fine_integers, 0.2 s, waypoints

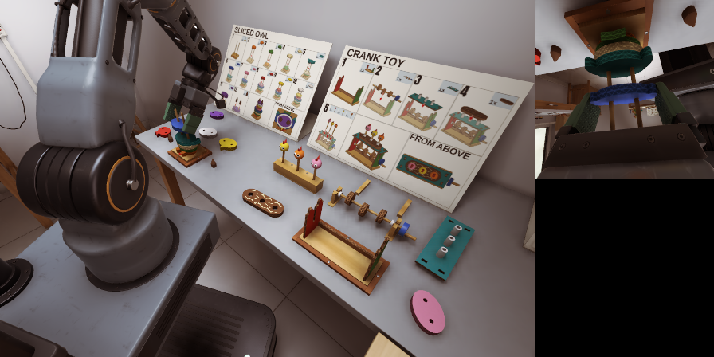R 425 117 862, -56 28 -78, -44 -90 0, 85. Base. Camera -122 -317 1227, 71 23 -67, 29 -96 -2
42528,11706,86223,-27590,6443,9589,8526,0,0,0

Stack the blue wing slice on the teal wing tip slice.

42510,11616,84972,-27240,6378,10328,8231,13,1,-4
